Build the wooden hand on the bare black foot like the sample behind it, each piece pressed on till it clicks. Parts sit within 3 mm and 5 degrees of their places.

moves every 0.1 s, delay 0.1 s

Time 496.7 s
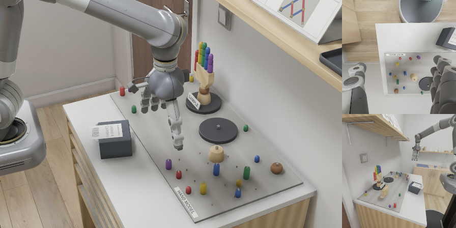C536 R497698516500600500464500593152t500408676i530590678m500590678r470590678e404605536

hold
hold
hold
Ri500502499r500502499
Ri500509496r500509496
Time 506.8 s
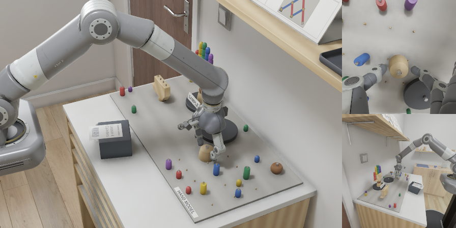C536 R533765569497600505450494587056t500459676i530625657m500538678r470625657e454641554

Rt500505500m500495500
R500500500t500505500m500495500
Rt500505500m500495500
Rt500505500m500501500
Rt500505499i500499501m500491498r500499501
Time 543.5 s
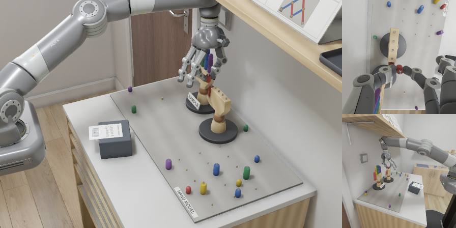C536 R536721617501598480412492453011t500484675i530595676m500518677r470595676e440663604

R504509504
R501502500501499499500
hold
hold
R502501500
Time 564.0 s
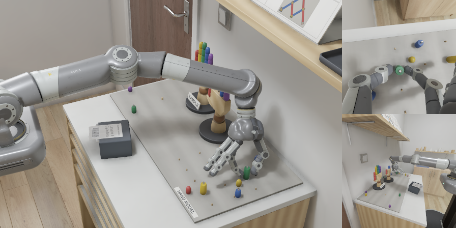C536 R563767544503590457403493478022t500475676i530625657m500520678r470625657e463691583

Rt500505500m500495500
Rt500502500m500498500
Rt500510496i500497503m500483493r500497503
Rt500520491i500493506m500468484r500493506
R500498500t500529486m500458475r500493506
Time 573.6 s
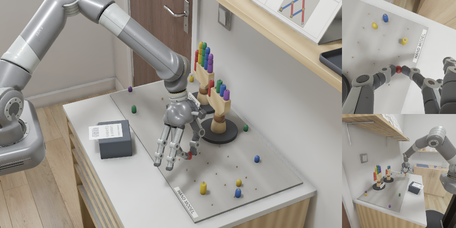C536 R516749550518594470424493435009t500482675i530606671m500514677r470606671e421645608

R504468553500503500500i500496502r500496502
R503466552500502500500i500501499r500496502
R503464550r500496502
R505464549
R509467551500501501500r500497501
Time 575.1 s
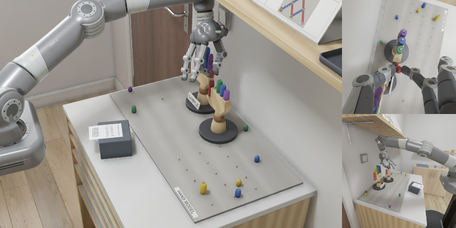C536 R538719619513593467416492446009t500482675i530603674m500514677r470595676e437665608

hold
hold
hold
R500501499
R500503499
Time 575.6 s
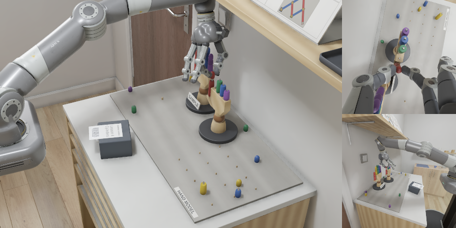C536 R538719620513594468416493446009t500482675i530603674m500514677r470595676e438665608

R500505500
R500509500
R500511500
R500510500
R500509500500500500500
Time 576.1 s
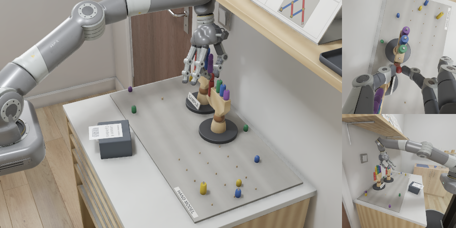C536 R538722620513594468416493445009t500482675i530603674m500515677r470595676e437666609

hold
hold
R501512500
R500515500t500526487m500459476
hold
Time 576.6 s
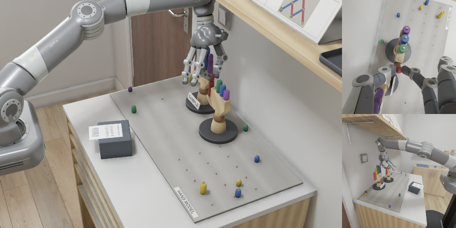C536 R538723620514594468417494445009t500482675i530603674m500515677r470595676e436666610

hold
R501511499
hold
Rt500520491i500504497m500468483
R501506500t500507498i500502499m500488496
R501501500t500499500i500501500m500500501
R500500500t500498500m500501500
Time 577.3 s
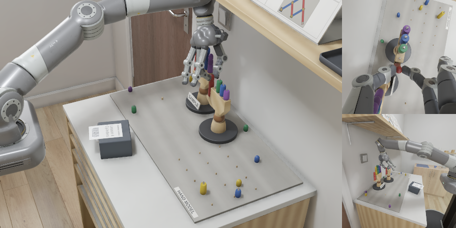C536 R538722620514594468416493445011t500481675i530603674m500516678r470595676e436666610

R500499500t500497500m500502500
R500492500t500496499i500499500m500503499
R499484499t500486500i500511493m500514499r500514493
R496482495t500488501i500514491m500513500r500520489
R493484490t500491501i500513491r500522487
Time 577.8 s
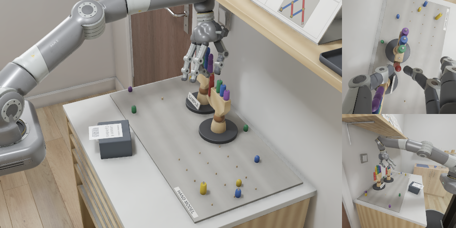C536 R538718620513594468416493445027t500473675i530607671m500524677r470601673e437665609

R489490484i500508494r500516489
R485495479i500508493r500511491
R481499472i500508493e471483512
R478502466r500504496
R476506459r500505496
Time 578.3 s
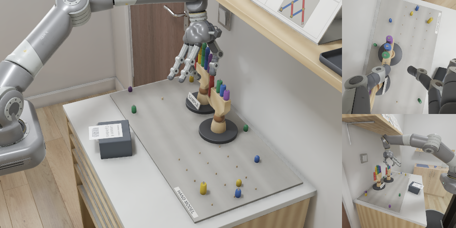C536 R529715606514594468417493445040t500468676i530620661m500531678r470620661e422653614

R475511453i500505496
R479515450i500505496
R484518449r500501499
R492521449
R499525450499500500500
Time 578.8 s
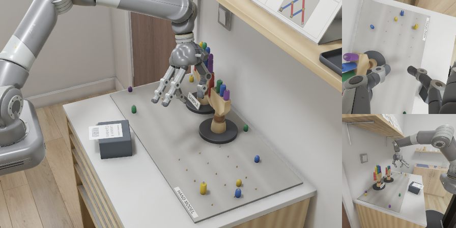C536 R519722582514594468417494445040t500468676i530624658m500531678r470625657e412646614

R505527451
R508528451
R507528451500500500500
R505528451
R506528451
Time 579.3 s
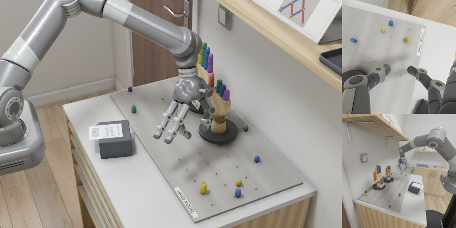C536 R522737554513594468417493445040t500468676i530623658m500531678r470625657e421646609

R508528453
R510528455
R509526460
R507522471
R504517482
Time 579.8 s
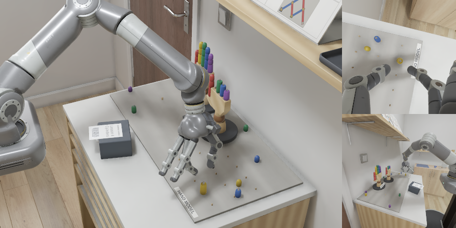C536 R526753530513594468417493445040t500468676i530623658m500531678r470625657e437650600

R502509492
hold
hold
hold
hold
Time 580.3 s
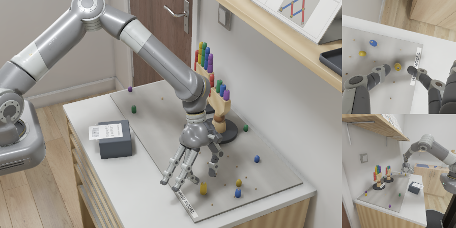C536 R527756527514594468417493445040t500468676i530623658m500531678r470625657e440652598

R500513500t500504500m500496500
R500525500
R500527500t500504500m500496500
R500521500t500504500m500496500
R499513500t500504500m500496500
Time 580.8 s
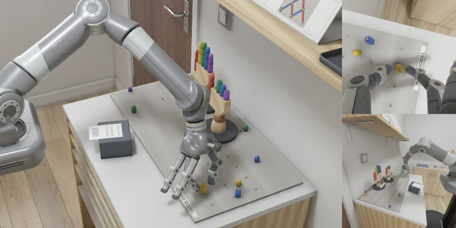C536 R527765527513594468417493445032t500471675i530623658m500527678r470625657e443657598

R500506500t500504500m500496500
R500502500t500504500m500496500
Rt500504500m500496500
Rt500504500m500496500
Rt500504500m500496500
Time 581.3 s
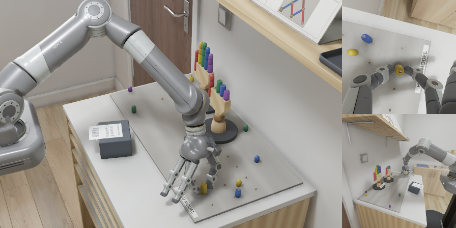C536 R527768527514594468417493445021t500477675i530623658m500521678r470625657e444659598

Rt500504500m500496500
Rt500503499i500501499m500494498
R500498500t500514494i500498501m500478490r500495504
R500487501t500523489i500495504m500463480r500493506
R499475506t500527487i500492506m500460477r500493506
R495467525500499500500i500493505r500492506
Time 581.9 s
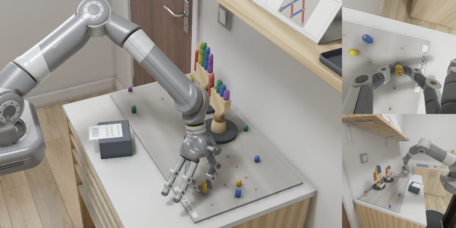C536 R527766527514594468417493445014t500480675i530618663m500517677r470621660e443657598

R491465545500498501500i500495503r500492506
R490468556i500499501r500492506
R490472556i500501499r500492505
R491476556r500492505
R490479557r500492505
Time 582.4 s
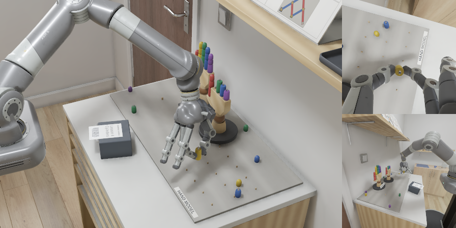C536 R523748550514594468418493443013t500480675i530606671m500517677r470610669e427650608

R488477555500498500500m500461478r500492504
R486471552500496500500
R486466550500496501500
R491465549500496501500r500495502
R501466549
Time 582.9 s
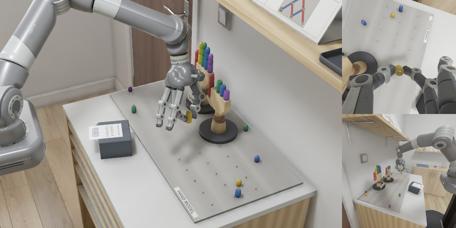C536 R516733580516594469420493440013t500480675i530603674m500517677r470599674e410646615

R511467548
R523472542500501501500
R532478536500503500500
R535485528501503500500
R533491522501503500500
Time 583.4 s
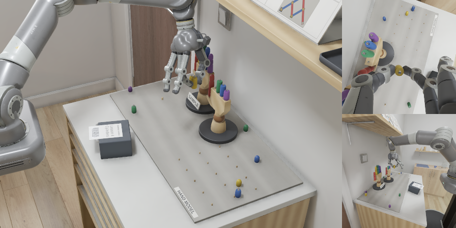C536 R523717604515593468420492440013t500480675i530603674m500517677r470595676e415650615

R532494518501504500500
R530498515501503500500
R525505511501502500500
R517507506501502500500
R508504502
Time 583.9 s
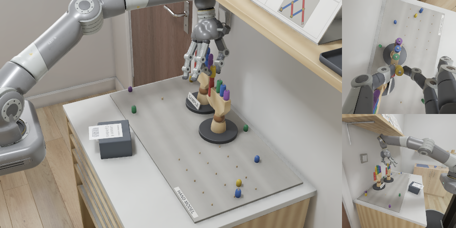C536 R540714614513594467416492446013t500480675i530602674m500517677r470595676e440663605

hold
hold
hold
R501509498
R501517496
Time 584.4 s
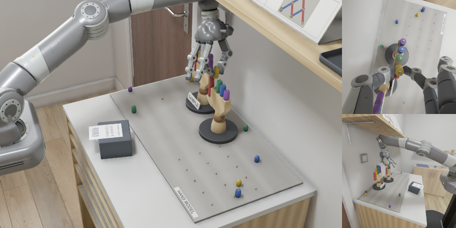C536 R541715615512594468416493446013t500480675i530602674m500517677r470595676e440663605

R500520497
R500517499500500499500
R500512500
R500507500
R500505499
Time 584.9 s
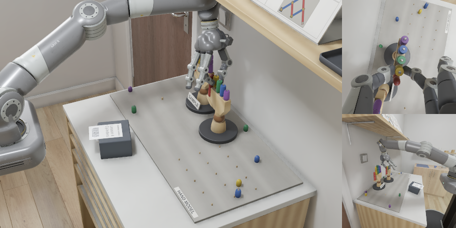C536 R541724614513594468416493446013t500480675i530602674m500517677r470595676e438665608

R500505499
hold
hold
hold
R500504500
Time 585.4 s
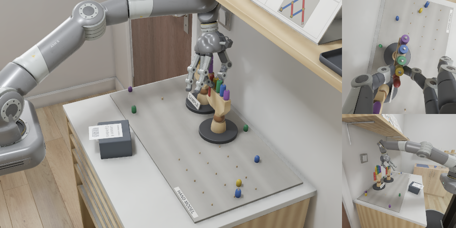C536 R541726613513594468416493446013t500481675i530602674m500517677r470595676e437666609

R500508500
R500511500
R501513500
R501513500
hold
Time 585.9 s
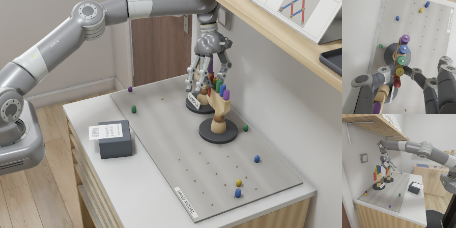C536 R541726614514594468416494446013t500481674i530602674m500517676r470595676e437666609

hold
R501506500t500513495i500503498m500478491
R501501500t500500501i500501500m500499500
R501500500499500501500t500499500m500501500
R500499500t500497500m500502500
R500492500t500496499m500502499
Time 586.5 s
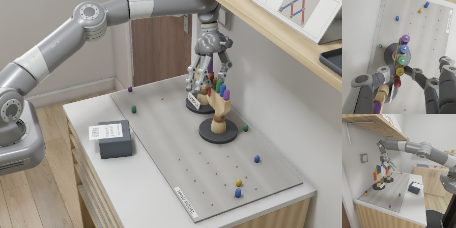C536 R542726614513593467416493446018t500479675i530603674m500520677r470595676e438666608

R500483500t500491500i500506496m500507500r500508496
R498478499500498500500t500491501i500513491m500509501r500516491
R495480499501496500500r500517491
R490483501501491500500i500512491m500504501r500516490
R486486501501486500500i500511491r500514490
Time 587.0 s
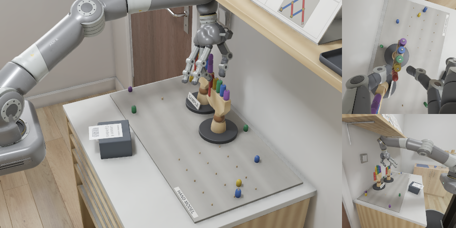C536 R540716613515594469420493440036t500470675i530615665m500529678r470613666e434659608

R481490500501482501500r500511491e465475511
R478495499500479501500t500499500i500506495
R475500500500475502500i500503497r500504496
R472504501501472502500r500502498
R471507501501471502500
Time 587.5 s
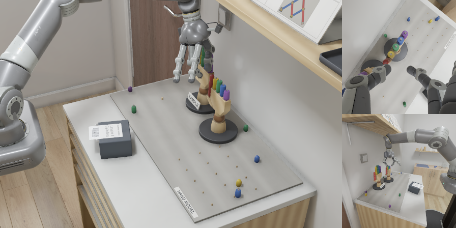C536 R529714614524595478449493414037t500469676i530624658m500529678r470623658e417647612

R470509501500470502500
R471511501500470503500
R471512502500469503500
R472513502500469503500
R472514503499470503500
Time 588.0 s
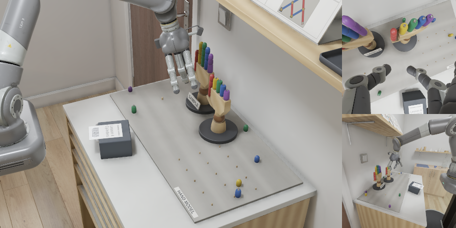C536 R511721615528596496512493401037t500469676i530624657m500529678r470624657e400625600

R474515504499470504500
R475515504499469504500
R476516504498469504500
R476516506498469503500
R479516509497470503500
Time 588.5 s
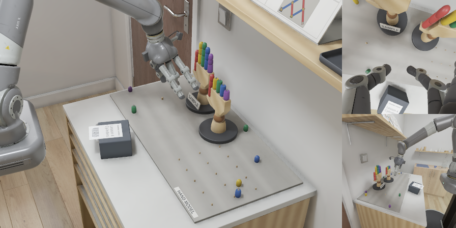C536 R498729618521598507562492422037t500469676i530624657m500529678r470624657e399617589

R481516510497470504500
R483517512496469504500
R485517515495469503500
R487517519494470502500
R490516522493470502500
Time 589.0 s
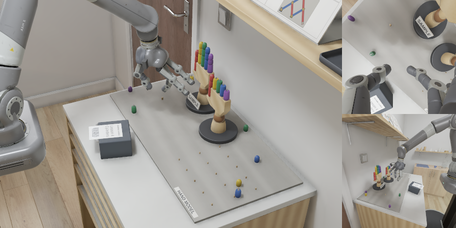C536 R488738625511599508595492471037t500469676i530624657m500529678r470624657e403617586

R494515526491470501500
R497512531490471500500
R498509537490471499500e502522528
R500506541489471497500
R501502545488472495500
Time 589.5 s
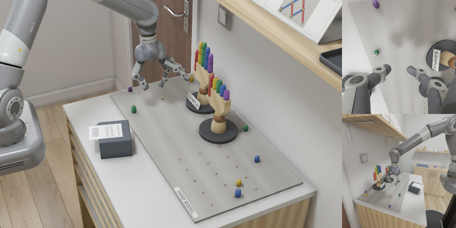C536 R486745642509599495596493529037t500469676i530624657m500529678r470624657e407626597

R502498546488472494500
R505497545490472493500
R510497543492471492500
R517499539493471492500
R523503535495470492500
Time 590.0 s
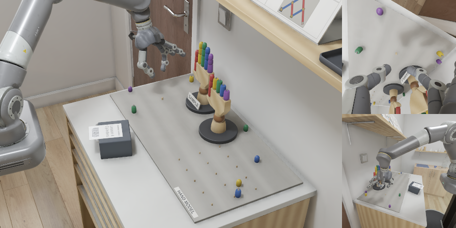C536 R490744666527595485565494576037t500469676i530624657m500529678r470624657e406639612

R529507531497470492500
R534508528498469493500
R538511525499469493500
R540513523501469494500
R540514521501470494500
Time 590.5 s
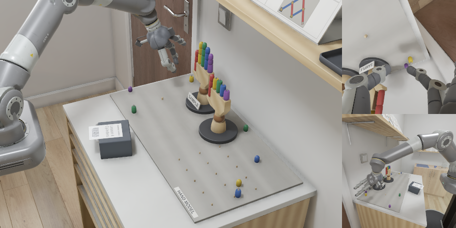C536 R508748683544590500511495599037t500469676i530624657m500529678r470624657e413649615

R539515518502472495500
R531516514502479496500
R521513508502487497500
R509508503502493499500
R503502500
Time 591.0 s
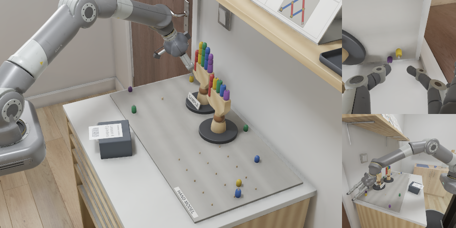C536 R524756692546587519471494596037t500469676i530624657m500529678r470624657e429659611

R501500499
hold
R500502500t500504500m500496500
R500513500m500495500
R500525501t500504500m500495500
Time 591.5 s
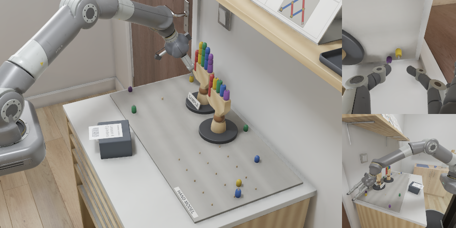C536 R524757692546586520471493595034t500470676i530624657m500528678r470624657e430659611

R501528501t500504500m500495500
R500522500t500504500m500495500
R500513499t500504500m500495500
R500506500t500504500m500495500
R500502500t500504500m500495500
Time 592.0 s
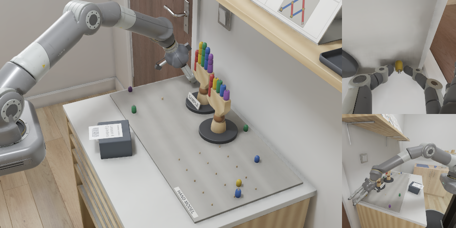C536 R524769692546586520471494595021t500476675i530624657m500520678r470624657e431665613

Rt500504500m500495500
Rt500504500m500495500
Rt500504499i500500501m500492497r500500501
Rt500513495i500495504m500479490r500496504
Rt500521490i500493506m500466481r500493506
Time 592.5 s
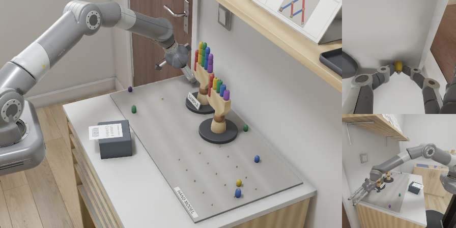C536 R524769692546586520471493595013t500479676i530624658m500515678r470624657e431665613

R500498500t500525488i500493506m500463479r500493506
R500492500500501500500t500525488i500492506m500463479r500492506
R497485499500503500500i500492506r500492506
R485484496500509500500i500492506r500492506
R472487493500516500500i500492505r500492505
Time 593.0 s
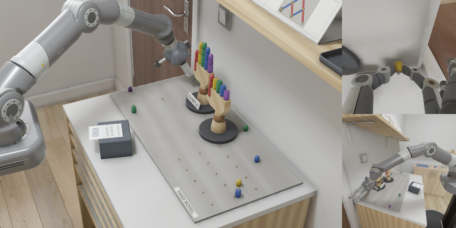C536 R523765691547586518475493596011t500481675i530613666m500515677r470613666e430663613

R461485489500522500500t500526488i500492505m500461477r500492505
R456481481499525500500i500492505m500460476r500492505
R458476473499524500500i500492505r500492505
R465471468499521500500i500493504e459472500
R477466462499515500500
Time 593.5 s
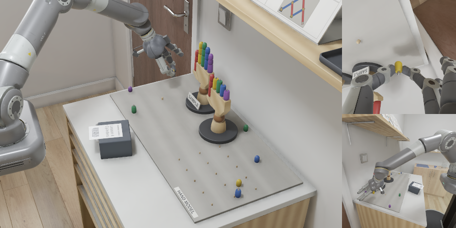C536 R500753679551586498518492598010t500481675i530600674m500515677r470601674e404647618

R487463458499509500500
R497462455
R503462455499502501500
R506463455
R508464453499502501500
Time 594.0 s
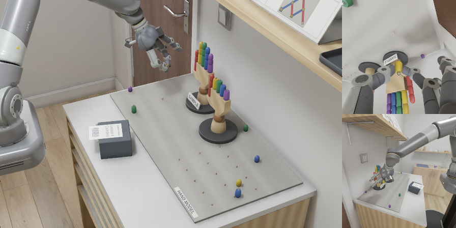C536 R498734658550586494525492596010t500481675i530598675m500515677r470599675e398630607

R507466451499506500500
R506469451499510500500
R503474450499516500500
R500478449499522501500
R499483452499527501500
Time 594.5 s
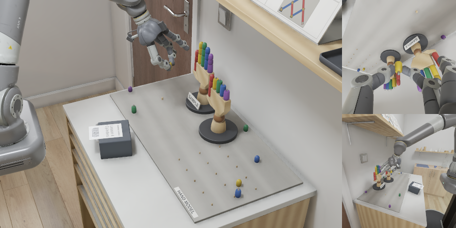C536 R500716628547587482547492588010t500481675i530598675m500515677r470599675e394616589

R501487456499530500500
R506491461498531500500e505511515
R514493468499531500500
R530494478499527500500
R547494487499521501500
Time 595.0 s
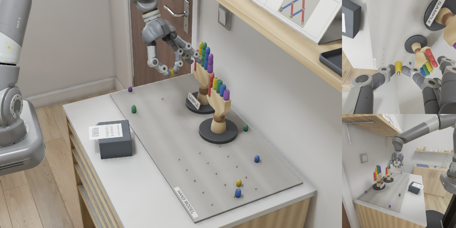C536 R504711609532587462584493554010t500481675i530598675m500515677r470599675e396619593

R555495499499512501500
R556497508
R553499512500498499500
R549503513500496499500
R535509510500496499500
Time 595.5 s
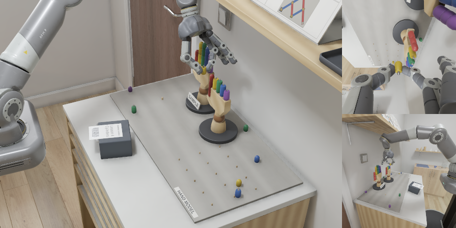C536 R533710611525586456591494541010t500481675i530598675m500515677r470599675e423639602

R521513507
R508507504501498499500
R502502502
hold
R500500500500499499500
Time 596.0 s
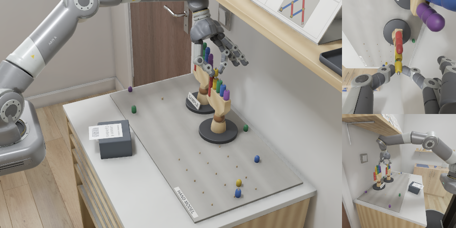C536 R541714614527587458589494544010t500481675i530598675m500515677r470599675e433649602

hold
hold
R501500499
R503501498
R503504499
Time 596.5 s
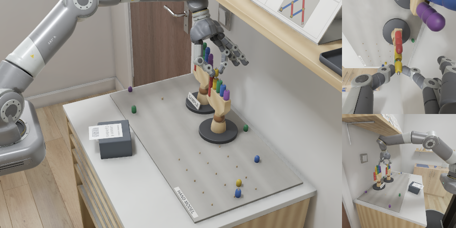C536 R541714613528586458589493545010t500481675i530598675m500515677r470599675e432648602

R501505499
R500505500
R500505500
hold
hold
